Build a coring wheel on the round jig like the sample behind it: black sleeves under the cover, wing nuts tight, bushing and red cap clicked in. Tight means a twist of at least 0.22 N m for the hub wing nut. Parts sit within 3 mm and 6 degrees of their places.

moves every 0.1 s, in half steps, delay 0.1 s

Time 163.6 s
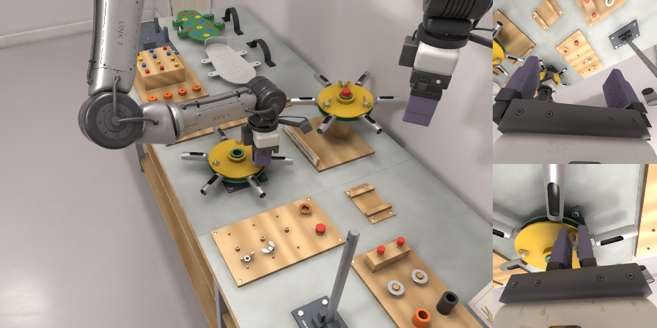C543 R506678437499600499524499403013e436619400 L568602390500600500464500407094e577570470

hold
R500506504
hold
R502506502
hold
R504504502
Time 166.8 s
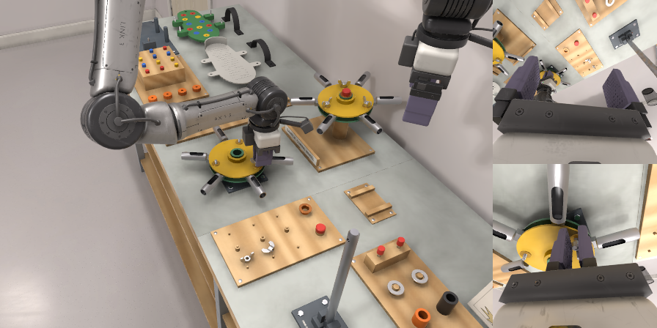C543 R507678438499600499525499403013e437619401 L568602390500600500464500407094e577570470

R500504500
R500504500
R502506498500502500500
R500506500
R500506500
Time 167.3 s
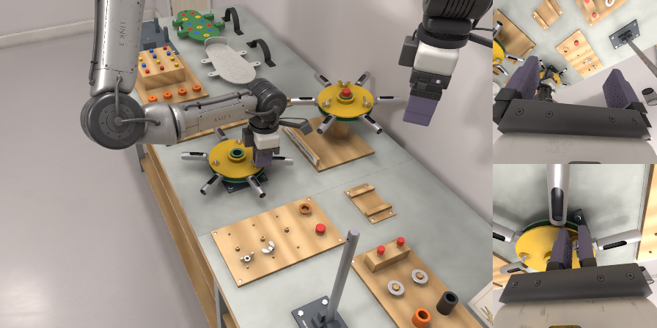C543 R507679438499600499525499403013e437619401 L568602390500600500464500407094e577570470

R500508500
hold
R500506500500500502500
hold
R498504502
R500500500
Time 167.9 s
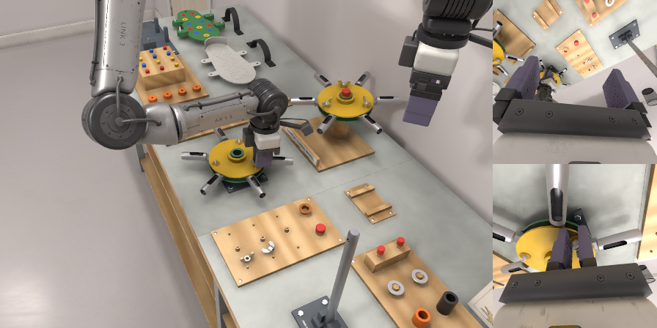C543 R507679438497600499524500403013e437620401 L568602390500600500464500407094e577570470

hold
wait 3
R500500500500500500510
R500500500500500500505
hold
hold
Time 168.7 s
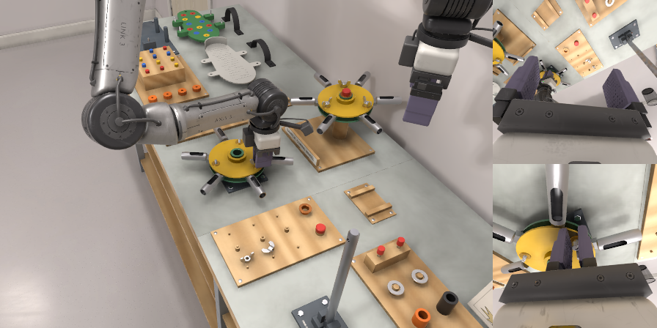C543 R507679438497600499524500403017e437620401 L568602390500600500464500407094e577570470

hold
R500494500
R500484500
R500474500
R498470498500500500497
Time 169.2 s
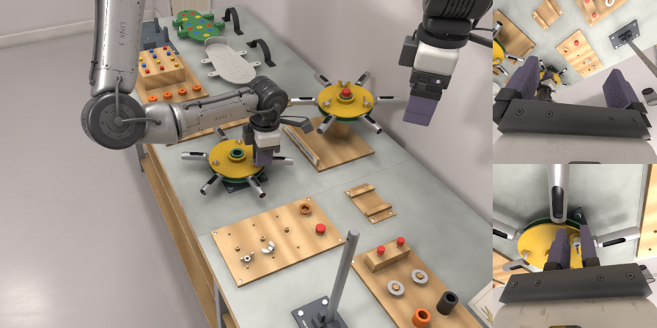C543 R507677438497600499524500403018e437619401 L568602390500600500464500407094e577570470

R490474496500500498500
R478488492502500496500
R476498492502500496500
hold
hold
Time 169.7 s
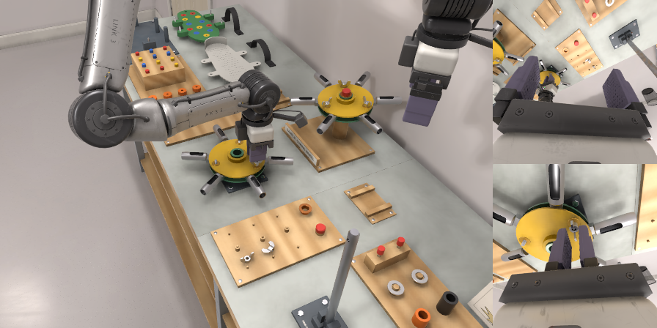C543 R503673437500600500524500403015e432617398 L567602390500600500464500407094e577570470

hold
hold
R498502500
R500514500
R500526500500500500495
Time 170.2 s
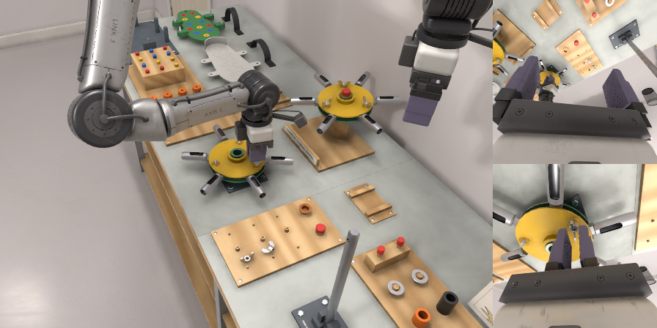C543 R503673437500600500524500403015e432616398 L568602390500600500464500407094e577570470

R498522500
hold
hold
hold
hold
R500500500500542500500
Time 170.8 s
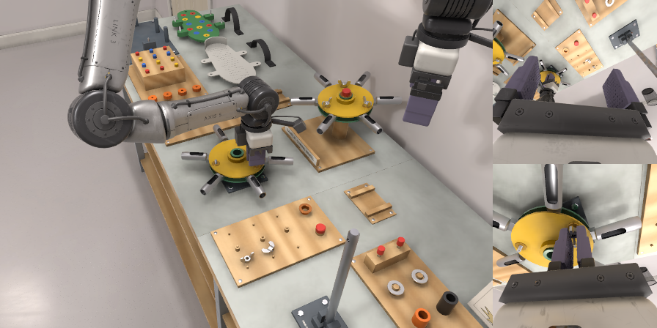C543 R503677437500600500524500403010e432617399 L568602390500600500464500407094e577570470

R500500500500586500500
R500500502500606500500
R502500500498608498500
R502500496498608498500
R500500498500608500500e479526552
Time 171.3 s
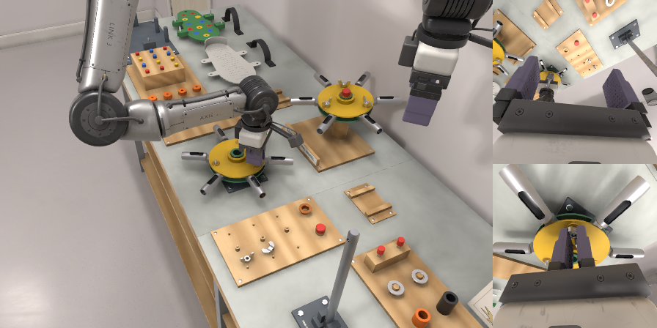C543 R503677437500600500458500409010e427623408 L568602390500600500464500407094e577570470

R498502498500606500500
R498502498500606500500
R498500500500608500500
R496500500500602500522
R498500500498564500500
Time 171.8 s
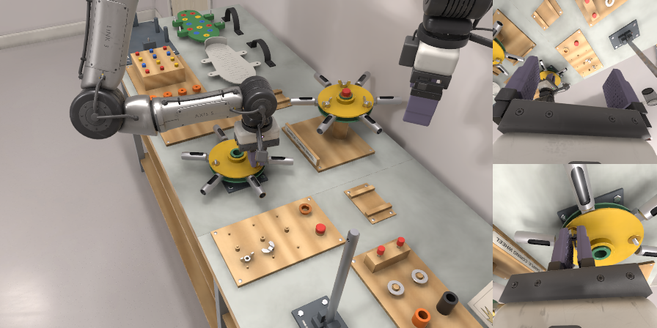C543 R503677437500600500404500473010e422630425 L568602390500600500464500407094e577570470

R498500500498524500500
hold
hold
hold
R500500502500496500500
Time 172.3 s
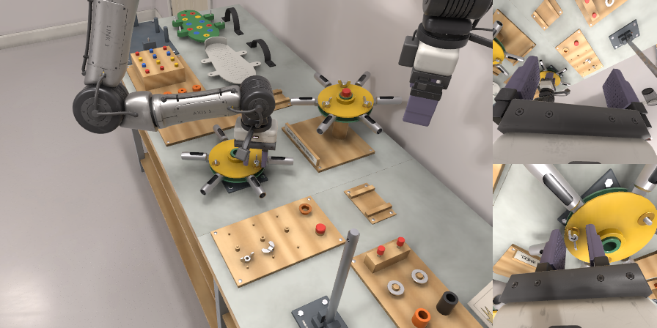C543 R503677437500600500401500512032e422632431 L568602390500600500464500407094e577570470

R496500500500478500500e498492476
R494498496500460500500
R496498474500452500500
R499500456502454500500
R497500452500456500500
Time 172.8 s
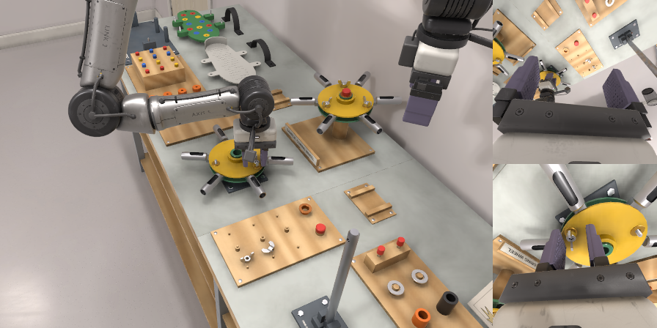C543 R502677436500600499400500493032e421630425 L568602390500600500464500407094e577570470

R493500462500456500500
R486500482500458502500
R480500496500458502500
R472500512500456500500
R468500525500456500500
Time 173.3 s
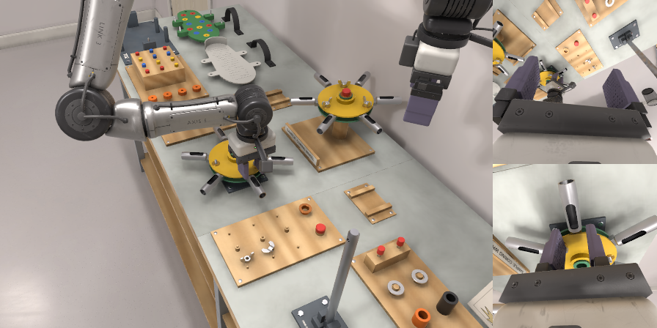C543 R500677428500600500413500451032e420624414 L568602390500600500464500407094e577570470

R471500534500458500500
R475500536500458502500
R486500530500456500500
R498500524500456500500
R514500516502456500500e526498482
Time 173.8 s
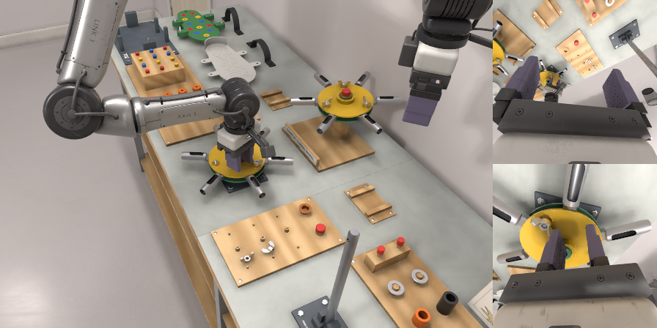C543 R493677435500600499438499422032e416620410 L568602390500600500464500407094e577570470

R528500510502456502500e538500479
R544500499500458500500e550504481
R556500495500458500500
R562500489500458500500
R562498481500458500500
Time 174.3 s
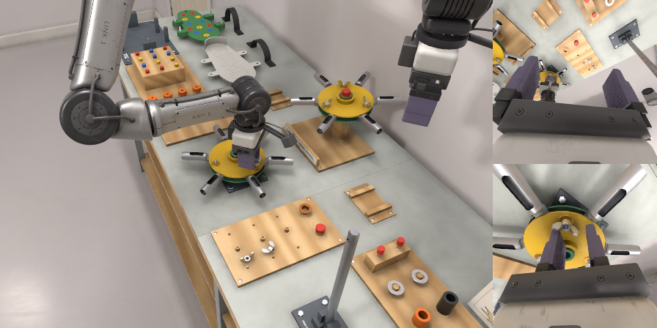C543 R499677436500600500469500405032e426621406 L567602390500600500464500407094e577570470

R548498479500458500500
R532500481500456500500
R514500482500456500500
R498500474500458500500
R480500472500458500500
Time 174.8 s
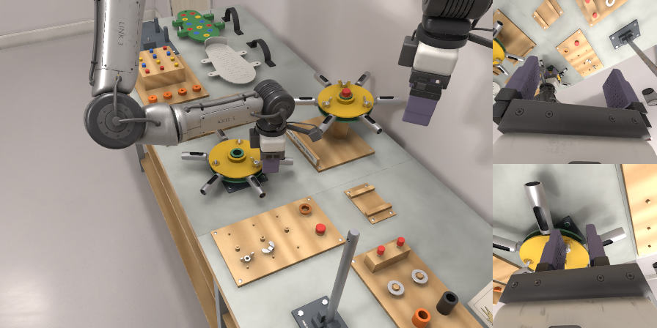C543 R511677433500600500512500401033e437619401 L568602390500600500464500407094e577570470

R466500475500456500500
R458500481498456500500
R456500485500456500500
R466500497500458500500
R476500504500458500500
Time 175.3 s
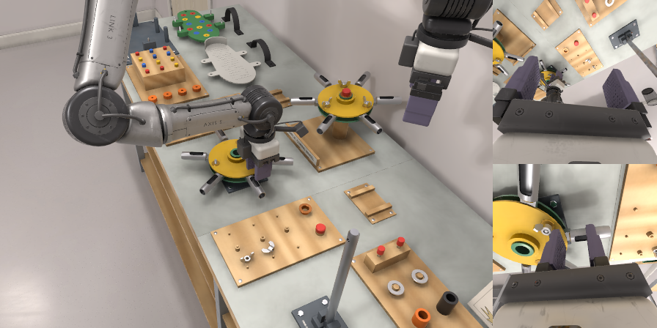C543 R504677427500600500549500413032e431612394 L567602390500600500464500407094e577570470

R490500518500458500500
R498500528500456502500
R513500542500456502500
R525502550500460500500
R535502551500472500500
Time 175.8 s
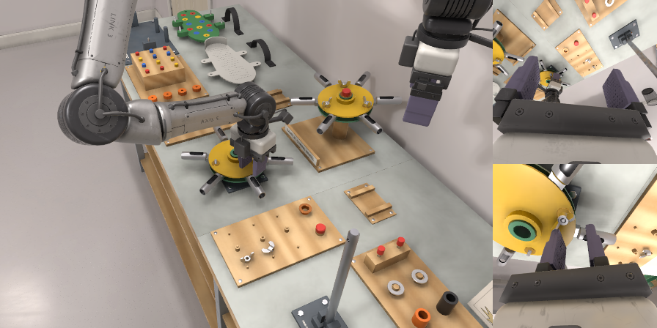C543 R502677432500600500579500438032e433611392 L568602390500600500464500407094e577570470

R539502549502486500500
R540502529
R536502509
R528500488
R520500472
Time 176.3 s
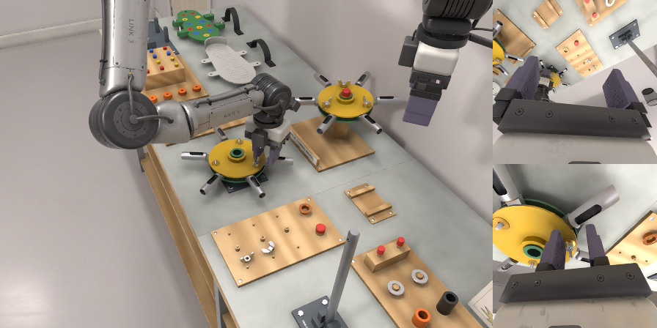C543 R510677441500600500586501449033e444616396 L567602390500600500464500407094e577570470

R507500454
R491500444
R473500442
R465498437
R459498459
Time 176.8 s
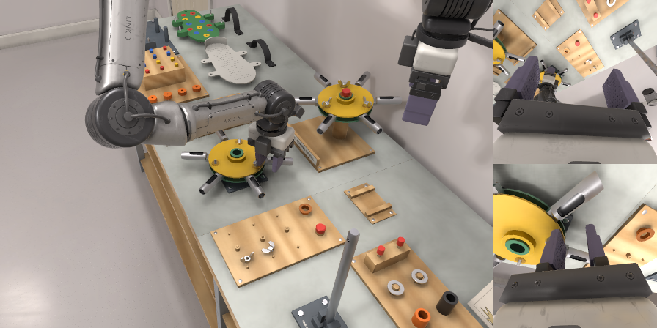C543 R511678433500600501586500449032e441612392 L568602391500600500464500407094e577570470

R464500491
R472502516
R480502528
R495502542
R509500554e526522516
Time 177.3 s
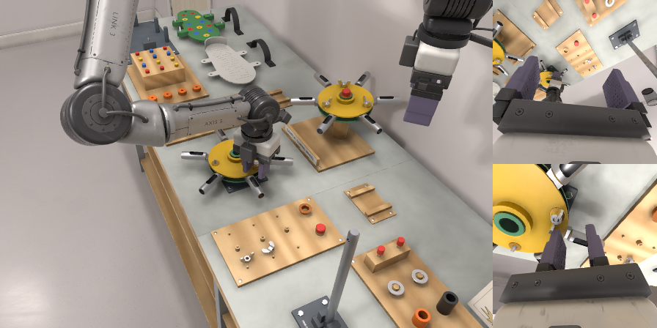C543 R503677429500600500586500449031e434609391 L568602390500600500464500407094e577570470

R525500556
R539500549
R541500531
R536500509
R528500488
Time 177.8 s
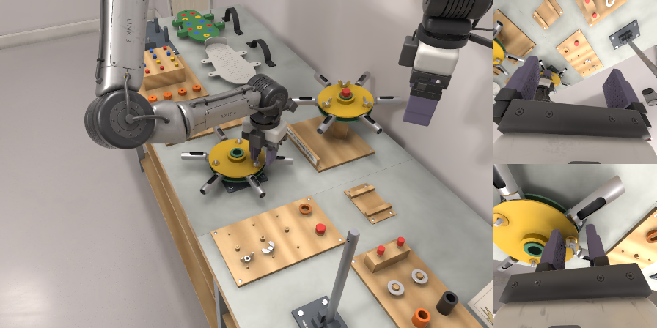C543 R509678441500600500586500449032e443615395 L568602390500600500464500407094e577570470

R520500470
R507498454
R491498444
R473500442
R465500437
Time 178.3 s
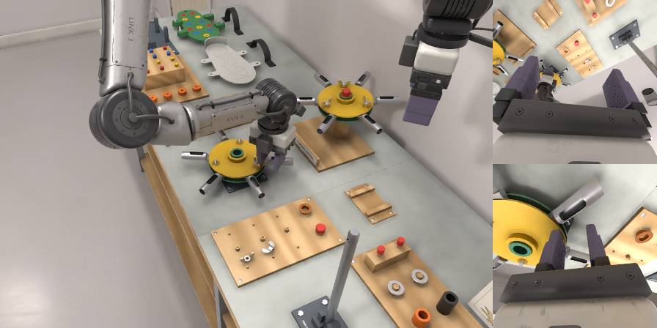C543 R512678436500600502586501449033e443614393 L568602390500600500464500407094e577570470

R459498457
R464500493
R472502518
R480502528
R501502538
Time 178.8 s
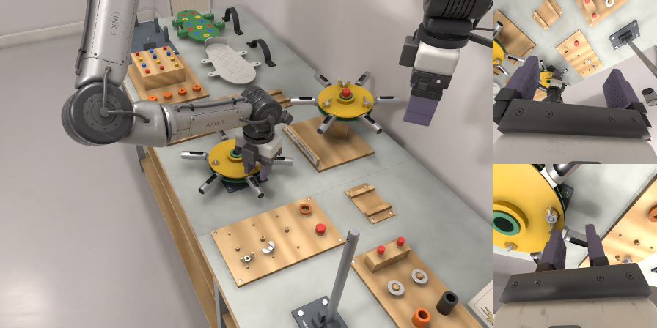C543 R504677428501600500586500449031e435609390 L568602390500600500464500407094e577570470

R519500546
R513502538
R496504530
R488504514
hold
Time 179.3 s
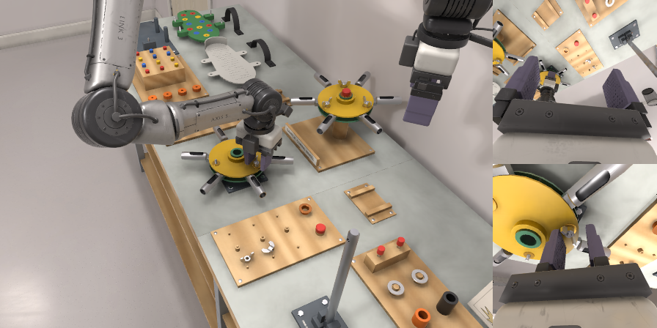C543 R505678436500600500586500449032e437613393 L568602390500600500464500407094e577570470

hold
hold
R498500500500500500477
hold
hold
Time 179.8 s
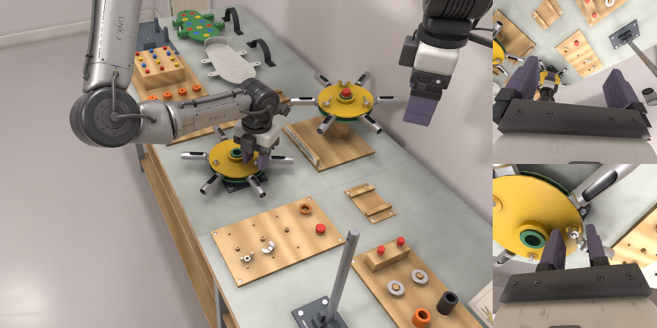C543 R503678437500600500586500449032e437613393 L568602390500600500464500407094e577570470

hold
hold
hold
hold
hold
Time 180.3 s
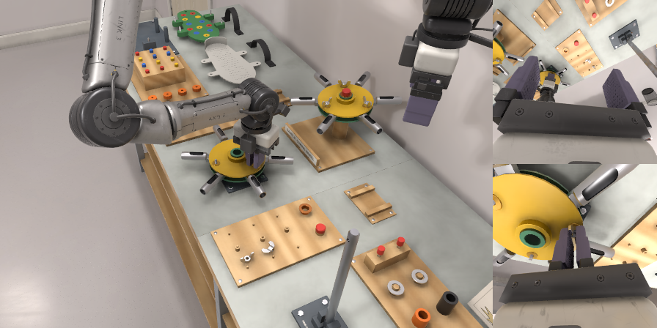C543 R503678437500600500586500449008e436613393 L568602390500600500464500407094e577570470

R500500500500534500500
R500500500500568500500
R500500500500586500500
R502500500500586500500
R502500500500586498500
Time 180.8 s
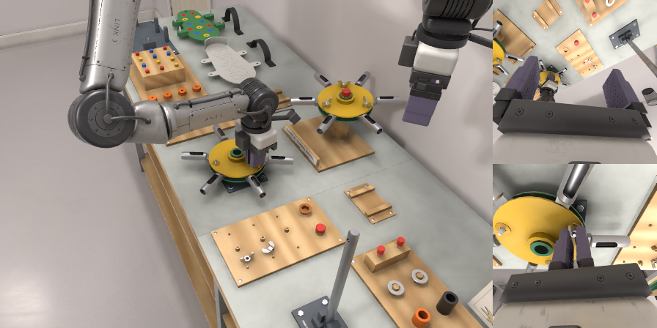C543 R503678437500600500554500416008e433616397 L567602390500600500464500407094e577570470

R504500498500584498500
R504500496498576498500e486516526
R504500496498566500500
R504500494500562500500
R504500496500562498496
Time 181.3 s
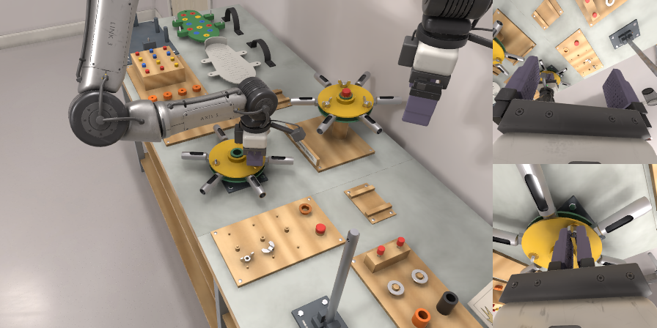C543 R503678437500600500495500400010e429621405 L567602390500600500464500407094e577570470

R504500494498562498497
R504500494498560500500
R504500494498562500500
R502500494498558498504
R502500492498538498500
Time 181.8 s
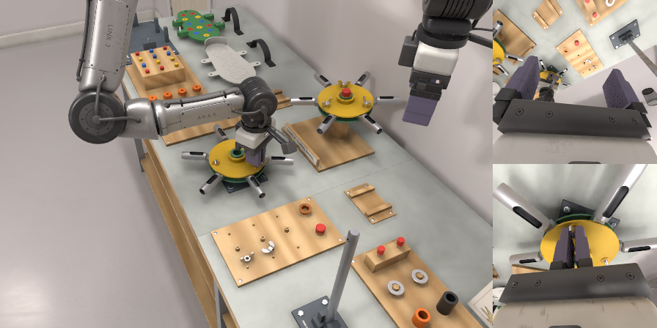C543 R503678438500600500444500417006e425625413 L568602390500600500464500407094e577570470

R500500492500516500500
hold
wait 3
R500500498500500500500
hold
hold
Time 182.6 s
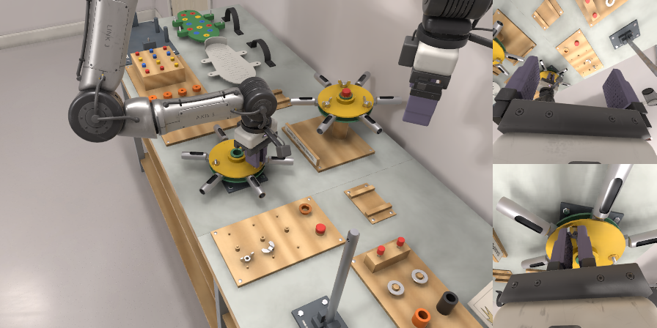C543 R503678438500600501431501427012e424627416 L568602390500600500464500407094e577570470

hold
R500500500500500500500
hold
hold
hold
R500500500500502500509
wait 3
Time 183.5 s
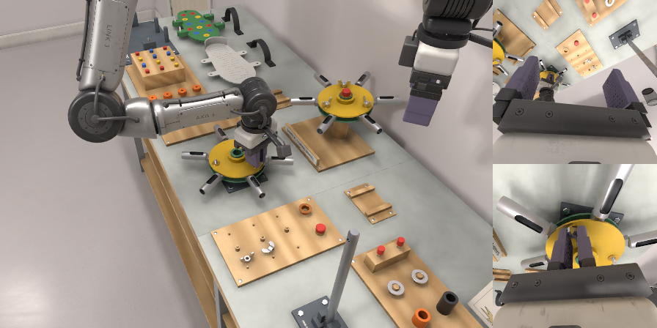C543 R503678438501600501432501427011e424627416 L568602390500600500464500407094e577570470

hold
hold
R502494496498498500500
R508474482498486500500
R517460462498472500500
R535468427498454500500
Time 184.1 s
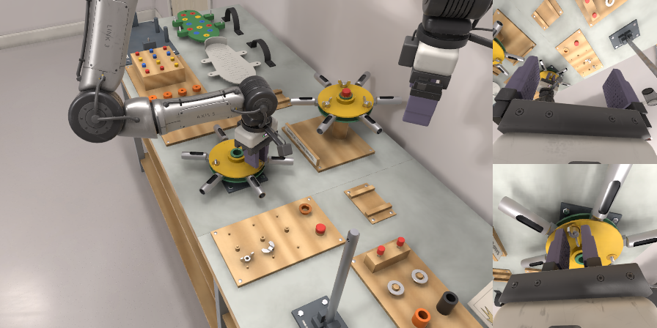C543 R504676437500600501434501425020e425626415 L568602390500600500464500407094e577570470

R546488403498440502500
R542498389500432502500
R526500390500432500500
R498500388500432500500
R476500386500432500500
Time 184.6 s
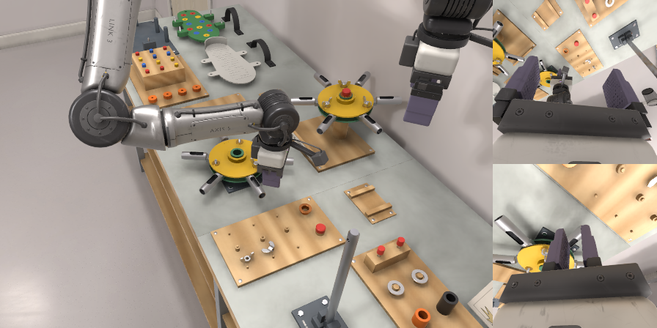C543 R513672413500600500480500402020e433616398 L568602390500600500464500407094e577570470

R462498385500432500500
R456500387500432500500
R456508395500430502500
R463518411500436502500
R479530446500458500500
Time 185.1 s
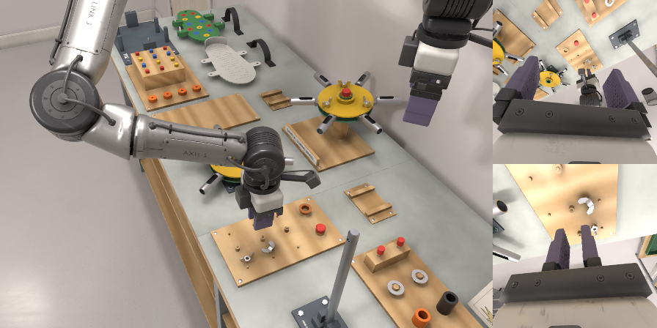C543 R505672386500600500534500406020e426601386 L568602390500600500464500407094e577570470

R494534482500480498500
R500524502
hold
hold
hold
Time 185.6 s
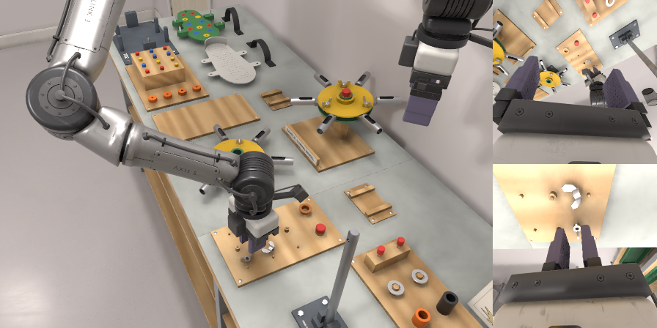C543 R501678377500600500557500418020e426600385 L568602390500600500464500407094e577570470

R502514500500504502500
R502530500500508502500
R502540500500510500500
R500544498500508500500
R500538498
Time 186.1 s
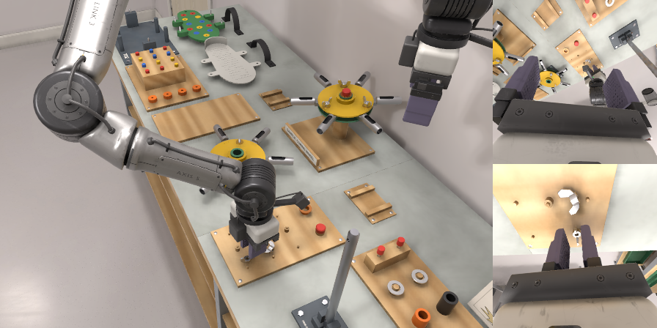C543 R502683376500600500554500416020e428603387 L568602390500600500464500407094e577570470

R500530500
R500516500
hold
hold
R500498500500500500480
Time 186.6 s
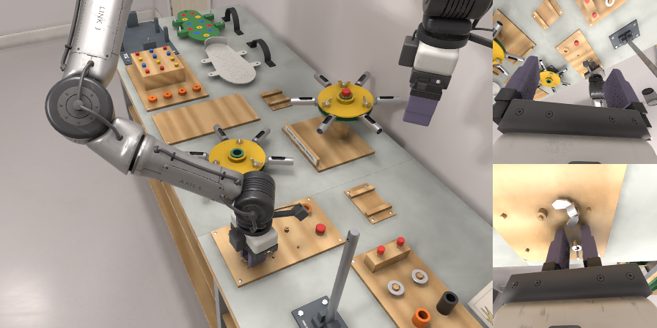C543 R501690376500600500552500415020e430606388 L568602390500600500464500407094e577570470

hold
hold
hold
hold
hold
hold
